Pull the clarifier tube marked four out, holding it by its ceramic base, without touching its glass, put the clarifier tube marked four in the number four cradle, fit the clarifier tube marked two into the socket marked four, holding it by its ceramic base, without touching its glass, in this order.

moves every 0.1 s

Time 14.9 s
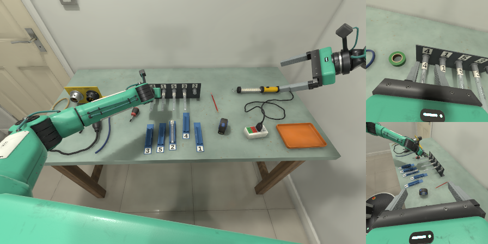C550 R584582369424554536529479593110e645597269 L457648425498562579600500503040e391601319

L495510506
L498511505500500500496
L500511504
L501509503
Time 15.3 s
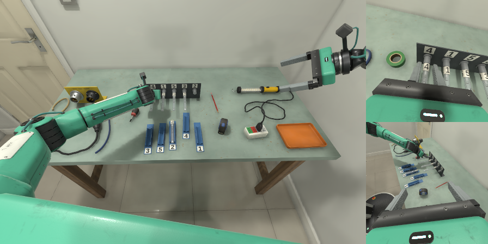C550 R584582369424554536529479593110e645597269 L457653428497562579600501503030e394603319

L499505502
L499501500
hold
L499499499500500500479
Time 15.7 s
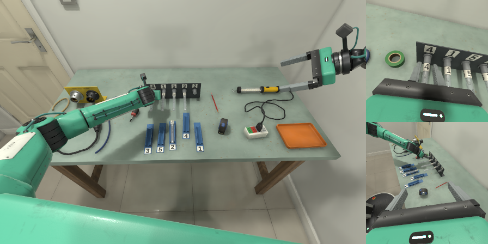C550 R584582369424554536529479593110e645597269 L456654429497561579600501503030e394604319

hold
hold
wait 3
L500499497
L500499494
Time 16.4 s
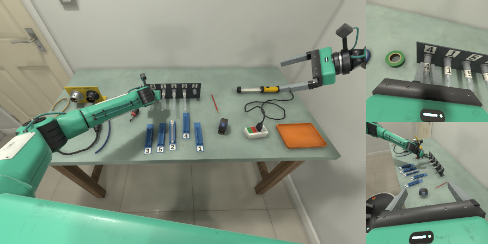C550 R584583369424554536529479593110e645597269 L456654428497561579600501503017e394604319

L500498491
L500498488
L500498486
L500498486
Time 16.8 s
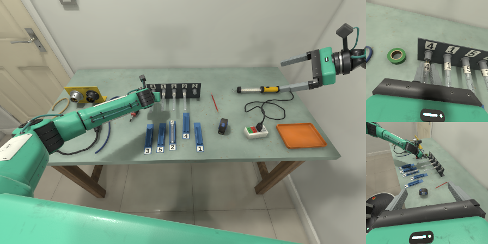C550 R584582369424554536529479593110e645597269 L456654425497561579600501503017e392604318

L500499493
L500501498
hold
hold
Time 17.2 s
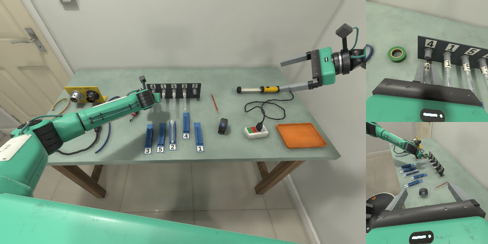C550 R584583369424554536529479593110e645597269 L457654424497562579600501503017e391604317

L500490491
L501481483
L509478476
L521481471500501499500
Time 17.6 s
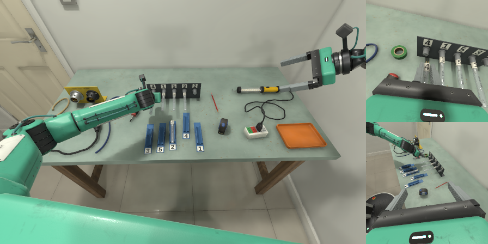C550 R584582369424554536529479593110e645597269 L460647416498561579600500503017e388603316

L533488470500501498500
L541496471500501497500
L545499472500501497500
L545499471500501497500
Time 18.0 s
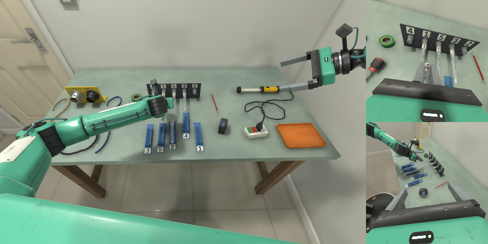C550 R584583369424554536529479593110e645597269 L478646403502562579600496501017e393606317

L545499471500501497500
L545500471500501497500
L544502473500501497500
L540506476500501497500
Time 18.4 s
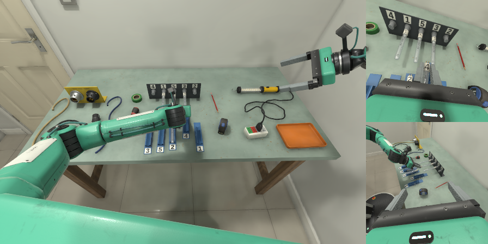C550 R584582369424554536529479593110e645597269 L498647392505561579600492500017e405613319

L527518487500501498500
L513528498
L503527504500500499500
L500522504
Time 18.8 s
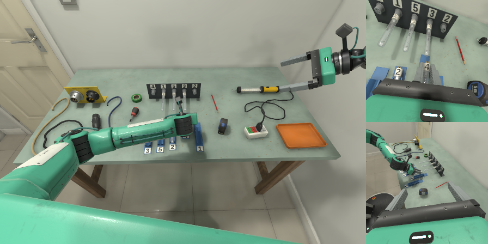C550 R584583369424554536530479593110e645597269 L504658391506561579600490499017e412618318

L499512502
hold
hold
hold
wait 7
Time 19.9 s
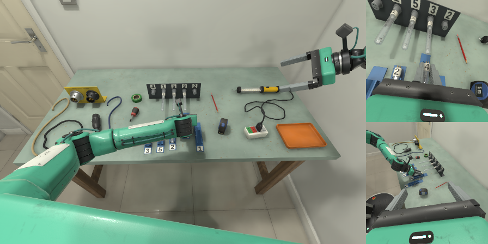C550 R584582369424554536529479593110e645597269 L504660392507561579600490499017e413619318

L499502507
L499505515
L499506517500501501500
L500506516501501501500
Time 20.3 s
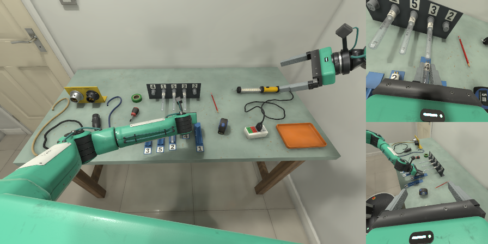C550 R584583369424554536529479593110e645597269 L503662397506562579600491499017e414618319

L500505511
L499504507
L499504506
L499504506
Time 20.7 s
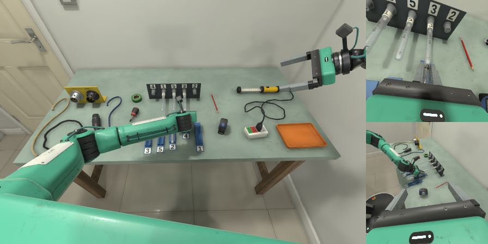C550 R584582369424554536529479593110e645597269 L504664402506561579600491499017e416618319

hold
hold
hold
hold
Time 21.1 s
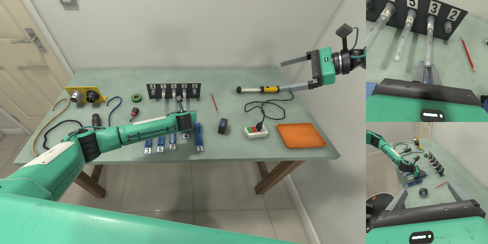C550 R584583369424554536529479593110e645597269 L503665403506561579600491499017e417618319

L499499499500500500516
hold
hold
hold
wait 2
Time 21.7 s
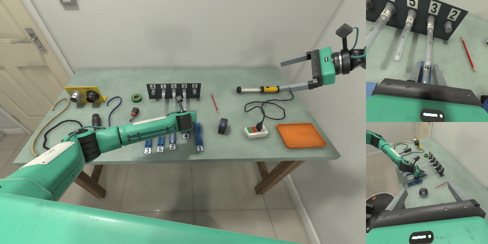C550 R584582369424554536529479593110e645597269 L503665403506561579600491499033e417618320

L499493492
L499488484
L498485479
L496484477500500500503
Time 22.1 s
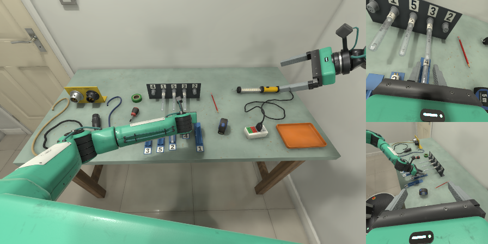C550 R584582369424554536529479593110e645597269 L503660395507561579600491498035e414618319

L488486477498499501500
L477489478496498503503
L466494480494497505500
L460499484492496506500
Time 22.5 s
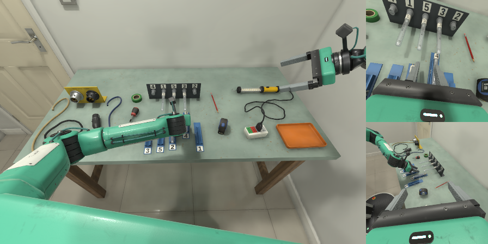C550 R584583369424554536529479593110e645597269 L495656387502565576600495501039e405616317

L467505489494497505500
L480508493496498503500
L491506496
L497501499
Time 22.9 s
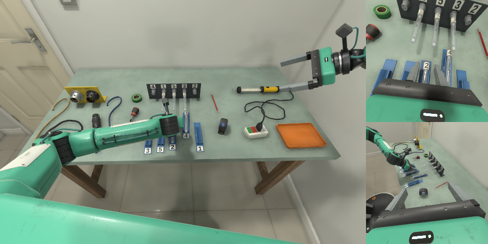C550 R584582369424554536529479593110e645597269 L485659384496570571600501505039e400615315

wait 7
L500499499
hold
hold
hold
